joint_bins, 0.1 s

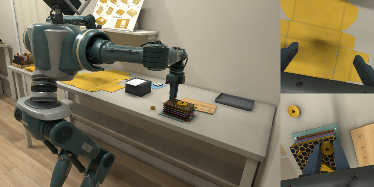R joints 50 98 -56 113 93 -83 -76, 325 -475 874, -1 0 -100, 100 4 -1, 23. L joints 109 45 -87 128 -92 92 -96, 400 139 1006, 38 1 -92, 3 -100 0, 110. Torso joints 317. Base. Camera -566 -916 1251, 76 55 -35, 60 -80 5

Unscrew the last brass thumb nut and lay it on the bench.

127 128 129 128 128 128 82 36 128 128 128 128 128 128 128 255 128 128 128 128
